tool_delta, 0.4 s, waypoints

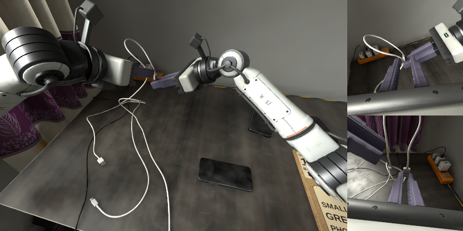R -57 301 469, -78 48 41, 47 0 88, 11. L -82 227 415, 41 50 76, 88 0 -47, 27. Base. Head 5 44. Camera 435, 0 69 72, 100 0 0

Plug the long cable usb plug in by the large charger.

R500500500500500500489 L502519516500500500493 B500500500 E500499
